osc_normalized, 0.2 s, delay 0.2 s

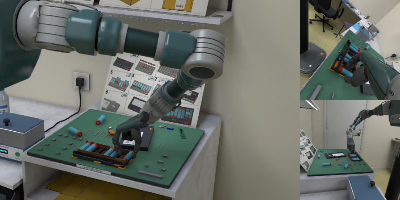R 351 -219 44, -1 2 -100, 0 100 2, 30, tips 15 24 125, 24 69 125, 6 69 125, -10 40 66, -22 40 59. Base. Camera -780 -726 677, 88 34 -34, 37 -93 4

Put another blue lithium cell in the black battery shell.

[0.028, 0.069, 0.076, 0.002, 0.001, 0.084, 0.36, 0.000, 0.000, 0.000, 0.000, 0.000, 0.000, 0.000, 0.000, 0.000, 0.000, 0.000, 0.000, 0.000, 0.000, 0.000, 0.000, 0.000, 0.000]
